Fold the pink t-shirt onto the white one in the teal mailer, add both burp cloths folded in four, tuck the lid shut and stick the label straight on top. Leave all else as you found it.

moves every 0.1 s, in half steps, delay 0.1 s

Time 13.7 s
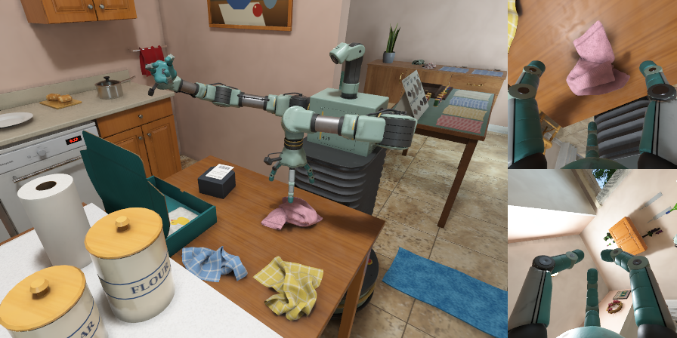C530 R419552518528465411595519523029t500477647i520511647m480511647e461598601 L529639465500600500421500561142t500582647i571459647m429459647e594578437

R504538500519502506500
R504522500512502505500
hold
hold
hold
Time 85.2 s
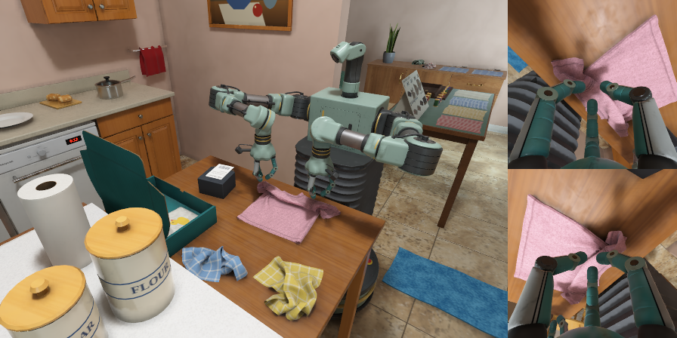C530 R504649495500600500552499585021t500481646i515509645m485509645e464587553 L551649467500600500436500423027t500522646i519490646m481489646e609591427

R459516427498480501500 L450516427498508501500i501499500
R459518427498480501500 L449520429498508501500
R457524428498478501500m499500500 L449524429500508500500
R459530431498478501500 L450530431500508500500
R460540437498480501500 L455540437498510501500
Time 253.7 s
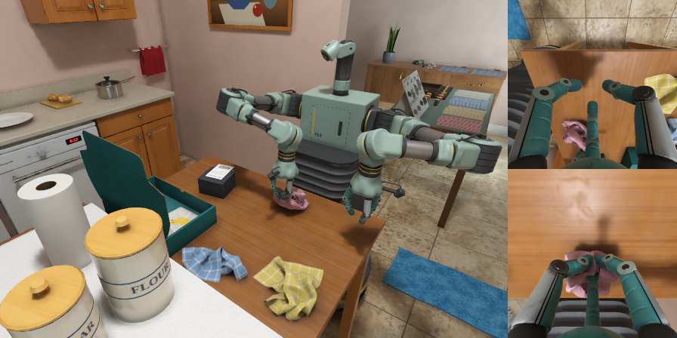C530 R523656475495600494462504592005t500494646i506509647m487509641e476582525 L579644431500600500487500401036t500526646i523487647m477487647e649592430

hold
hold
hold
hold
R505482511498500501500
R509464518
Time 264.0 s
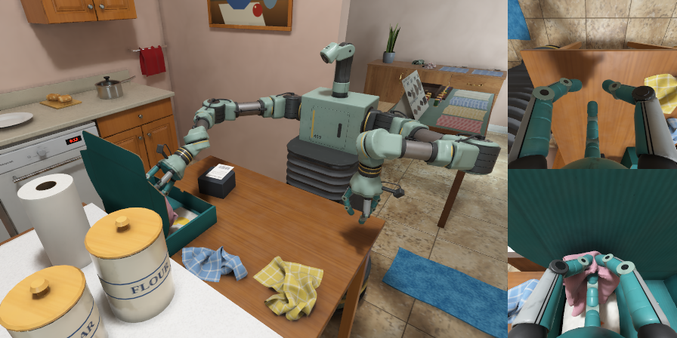C530 R415629440444539427444546568004t500494646i506508648m488508640e455601554 L579644431500600500487500401036t500526646i523487647m477487647e649593430

hold
R501498502499500503500
hold
hold
hold
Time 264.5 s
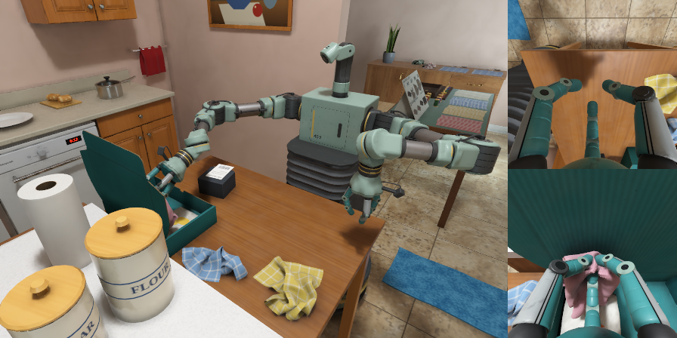C530 R414630440443537427443546568004t500494646i506508648m488508640e455603554 L579644431500600500487500401036t500526646i523487647m477487647e649593430

hold
R502506504502500499500
R504516503e504500494
R504530503503500496500e504506489
R505538502504500496500e504512491
R509542509511500490500
R514540515516500487500
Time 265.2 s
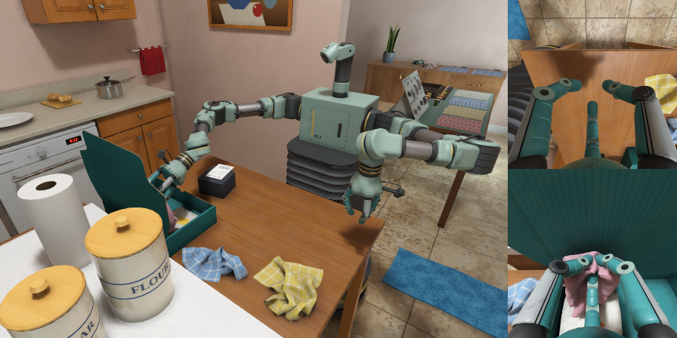C530 R415634440444539427444546569004t500494646i506508648m488508640e455603553 L579644431500600500487500401036t500526646i523487647m477487647e649593430

R520530526520500486500
R527522531523500484500
R527518536524500481500
R527516536526500480500
R526516534526500480500
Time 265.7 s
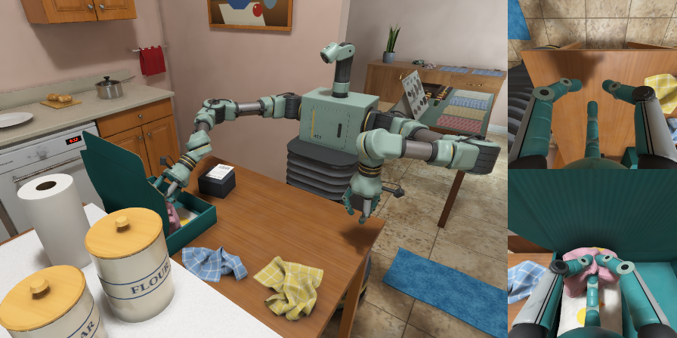C530 R419642445448554434448542575004t500494646i506508648m488508640e455600554 L579644431500600500487500401036t500526646i523487647m477487647e649593430

R525514532528500479500
R524512530527500478500t500529479
R523510529529500477500
R524512530529500477500
R523510529528498479500
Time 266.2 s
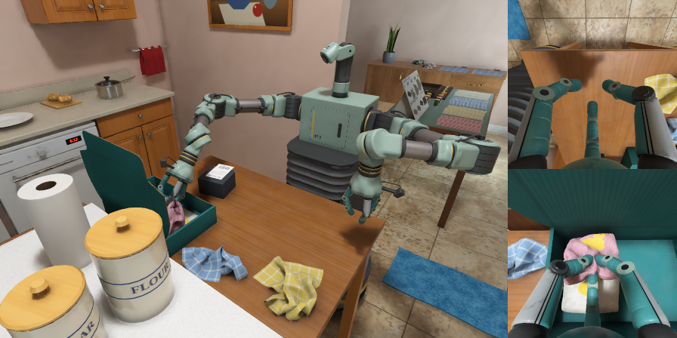C530 R424646451458573446454534582004t500494646i506508648m488508641e456595553 L579644431500600500487500401036t500526646i523487647m477487647e649593430

R524512530528498479500
R522510531528500479500m521487485
R522508531528500479500
R522508531529500479500
R524508530529500477500
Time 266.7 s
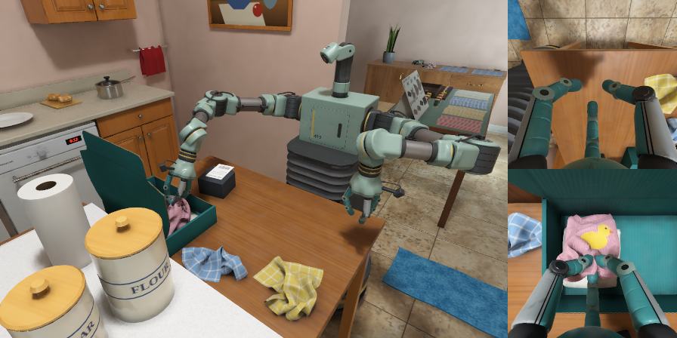C530 R428649457470587461458524587004t500494646i506509648m488508641e458591550 L579644431500600500487500401036t500526646i523487647m477487647e649593430

R524508530529500477500
R523510529528500479500
R521510529528500479500
R521510529528500479500
R521510529528500479500t500529479
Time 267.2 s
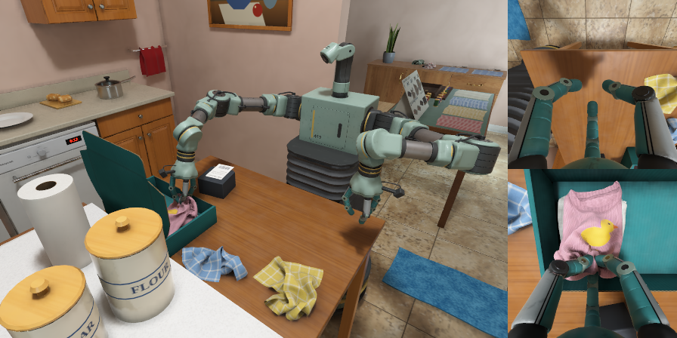C530 R433652464484597480461513591004t500494646i506509648m488508641e461590544 L579644431500600500487500401036t500526646i523487647m477487647e649593430

R519510524524500481500
R516508519520500486500
R511504513i463474463
hold
hold
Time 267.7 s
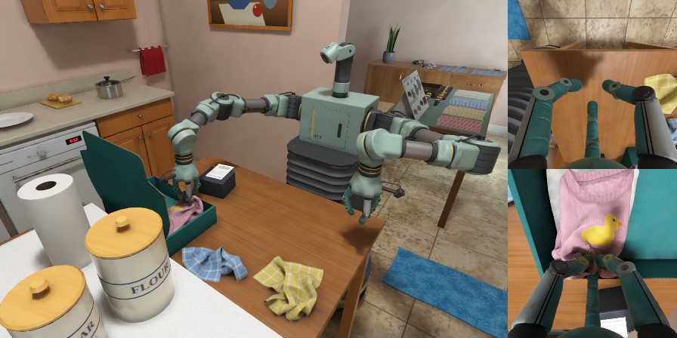C530 R437654468496600495462503592004t500495646i506509648m488508641e465590537 L579644431500600500487500401036t500526646i523487647m477487647e649593430

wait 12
Rt500523483i470477471m517489488
Rt500503495i490489489m505497498
Rt500483500i512502498m492504504
Rt500478501i518506500m488507506
Rt500478501i520509500m487508505
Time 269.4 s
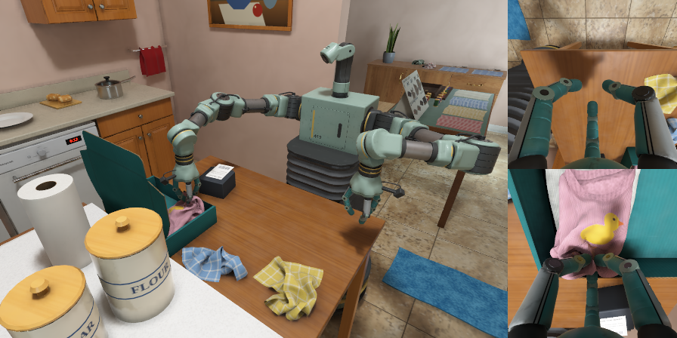C530 R437654468497600496462502592014t500486645i510507645m484509643e465590537 L579644431500600500487500401036t500526646i523487647m477487647e649593430

Rt500489501i512506501m493504503
Rt500498500i504502500m498501500
Rt500500501
Rt500504499i495497499m507496498
Rt500508497i489494496m512493495
Rt500510496i488493495m513492495
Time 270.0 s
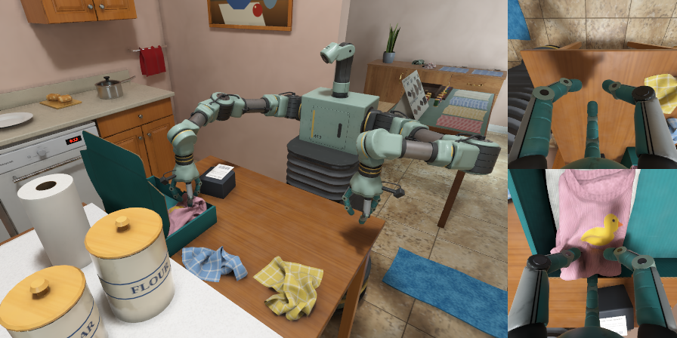C530 R437654468497600496462502592037t500472646i523513646m478513646e465590537 L579644431500600500487500401036t500526646i523487647m477487647e649593430

Rt500506499i493496498m507496498
Rt500500501i500500501m500500501
Ri503502503
R504496507501500497500m498502502
R509494513504500496500t500499501i502501502m498501502
R513488521506500495500i502501501m498501502
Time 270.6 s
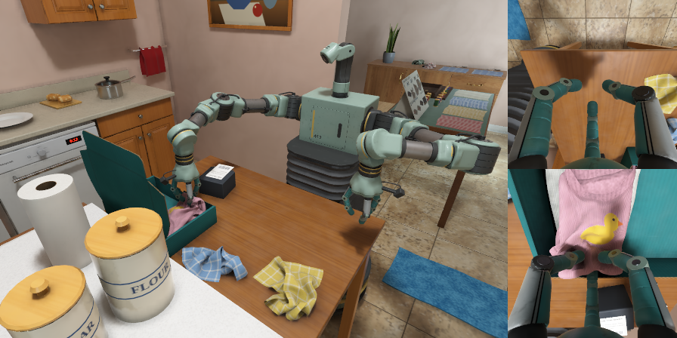C530 R437654468497600496462502592023t500478645i517510645m485509644e465590537 L579644431500600500487500401036t500526646i523487647m477487647e649593430

R517480525506500495500
R518472527
R519464524
R520462521502500499500t500495501i506503501m493504501
R521460519
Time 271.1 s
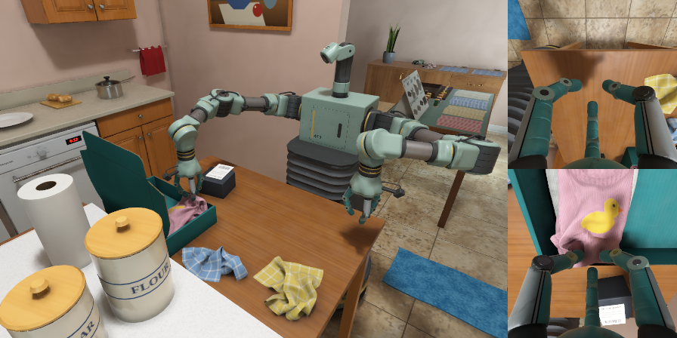C530 R440651472500600499462501592026t500477646i518511646m483510646e464587540 L579644431500600500487500401036t500526646i523487647m477487647e649593430

R524462517
R527462513m497502500
R530464512i501501500
R531464509
R528470506
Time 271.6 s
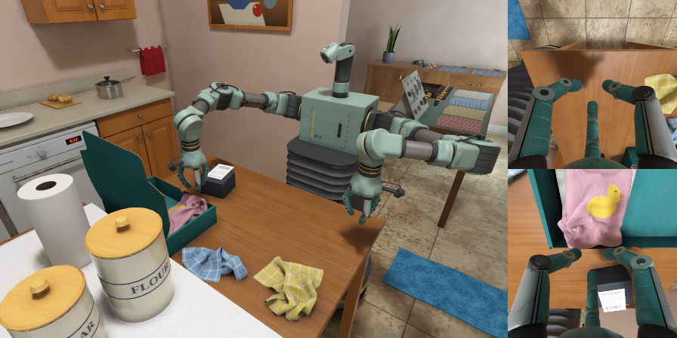C530 R445643475500600500462500592039t500473647i524514647m476514647e463581544 L579644431500600500487500401036t500526646i523487647m477487647e649593430

R522476504
R517484503
R511490504
hold
hold
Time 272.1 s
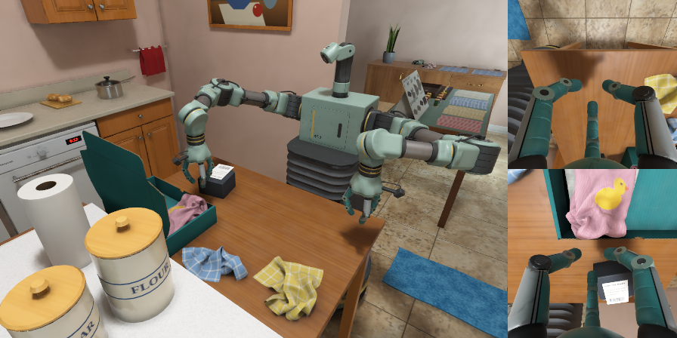C530 R449639476500600500462500592040t500472647i524514647m476514647e464578545 L579644431500600500487500401036t500526646i523487647m477487647e649593430

hold
R495498498496506502500t500501500i499499500m501499500
R488498495494512501500t500506498i492495497m508495497
R479498488488522504500t500503500i497498500m503498500
R474498484485528505500t500507498i491495497m509495497
R470498479481532507500t500500501i501501501m499501501
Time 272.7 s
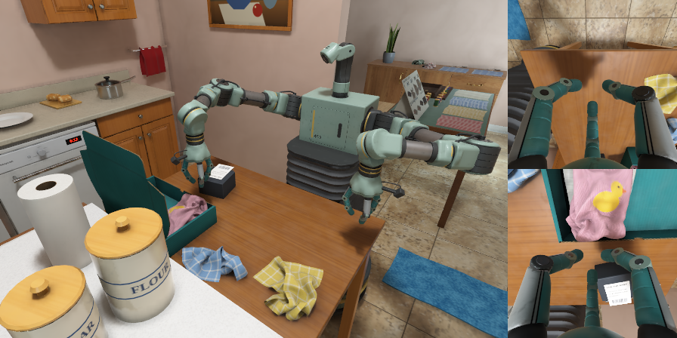C530 R448639474499600497467502594030t500476646i520511645m480511646e463579546 L579644431500600500487500401036t500526646i523487647m477487647e649593430

R469498478481534507500
R469500478481534507500
R469500478481534507500
R469500478481534507500
R470502477479534506500
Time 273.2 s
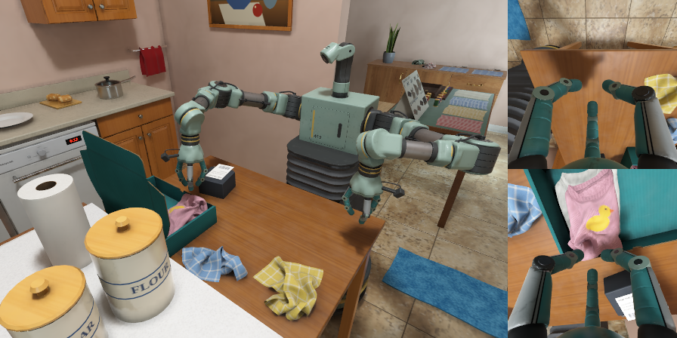C530 R441639469492599486489513599031t500477647i520512646m480512646e462581547 L579644431500600500487500401036t500526646i523487647m477487647e649593430

R470502475479534508500
R471502474479534506500
R469502473480534505500
R468506471479534504500
R464512469479534504500
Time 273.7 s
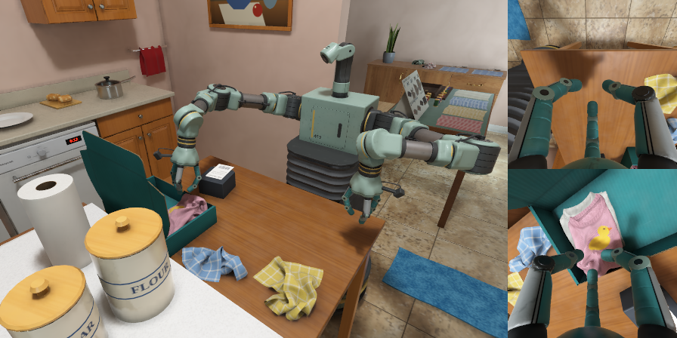C530 R434640463483595475512527595031t500477647i520512646m479512646e461584547 L579644431500600500487500401036t500526646i523487647m477487647e649593430

R462520463480534501500
R458530461479534499500
R456538457479532497500
R458546461477532498500
R462552461477532498500
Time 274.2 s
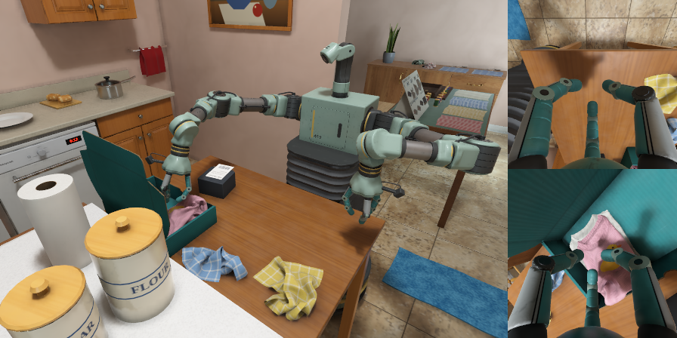C530 R426645455476591467534540585031t500477647i520512646m479512646e462591542 L579644431500600500487500401036t500526646i523487647m477487647e649593430

R467556465479530497500
R473558469481526498500
R479554477487518500500
R486546485491512500500
R494528492
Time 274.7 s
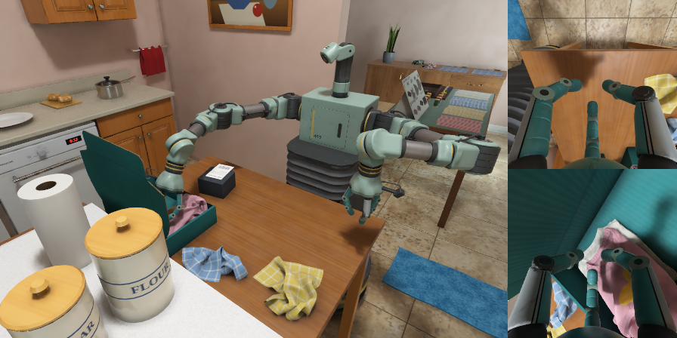C530 R418656447470587460551550570031t500477647i520512646m479512646e464601536 L579644431500600500487500401036t500526646i523487647m477487647e649593430

hold
hold
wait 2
R502498504
R502500504
R501504502
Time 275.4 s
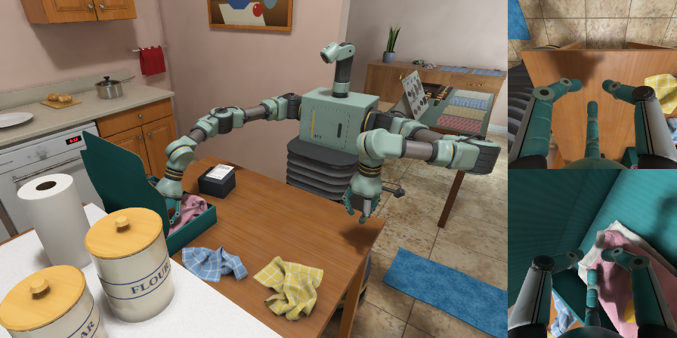C530 R417660446469586459552551568031t500477647i520512646m479512646e465604535 L579644431500600500487500401036t500526646i523487647m477487647e649593430

R501512502
R501520502
R501526502
R500528500
R500524500
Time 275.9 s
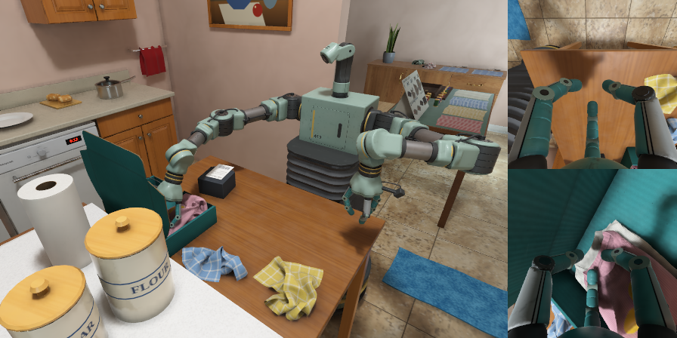C530 R417664446469586460552551568031t500477647i520512646m479512646e465606534 L579644431500600500487500401036t500526646i523487647m477487647e649593430

R500520500
R502516504
hold
Ri501503501
Ri501504502
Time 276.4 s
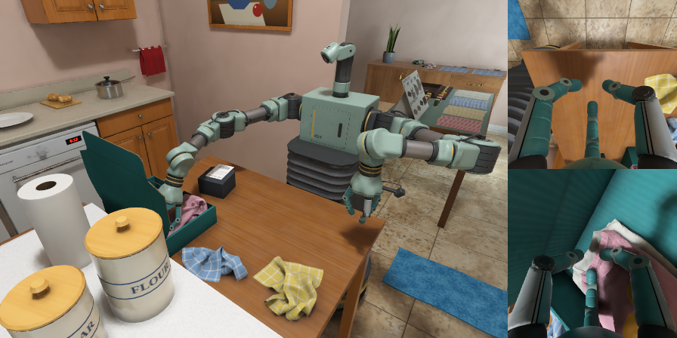C530 R417666445469586459552551568029t500477647i520509645m480510646e466608533 L579644431500600500487500401036t500526646i523487647m477487647e649593430

Ri501505502m499503502
Ri501506502m499504502
Ri501507502m499505502
Ri501508503
Rt500505500i496502502m504501501
R503514505i496501501m504500501
Rt500505500i495500501
R501514506t500505500i494501500m505500500
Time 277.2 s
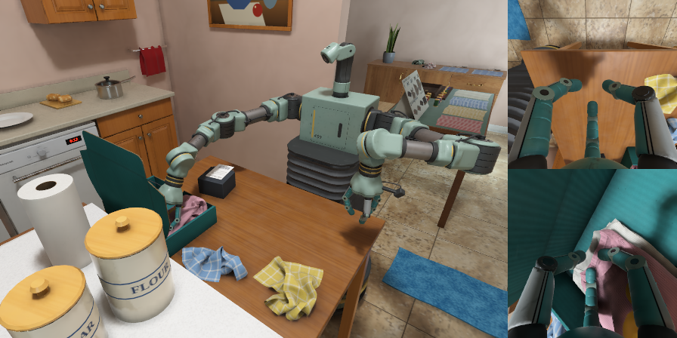C530 R417666445469586459552551568023t500481647i518506646m482507646e466608532 L579644431500600500487500401036t500526646i523487647m477487647e648593430

R501512506t500505500i494501501m505501501
R502512508t500505500i494501501m505501501
R502512508t500505500i495502501m504501501
R502512508t500505500i494501500m505501501
R502512508t500505500i494501500m505501501
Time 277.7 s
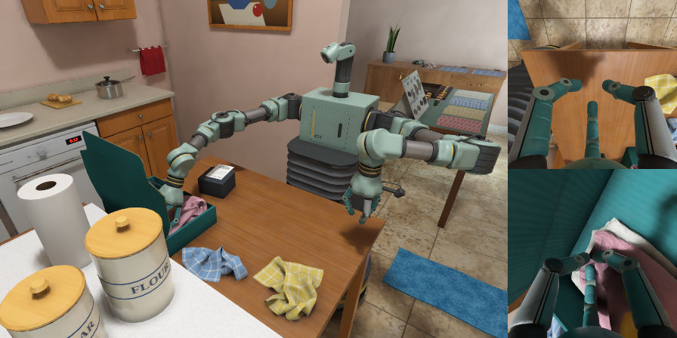C530 R417667445469586459552552568008t500489647i511502646m487503646e465609533 L579644431500600500487500401036t500526646i523487647m477487647e648593430

R502512508t500505500i494501501m505502501
Rt500505500i495501501m505502501
R502512508t500506499i494501500m506502500
Rt500507499i493501500m507501500
Rt500508499i492500500m507501500
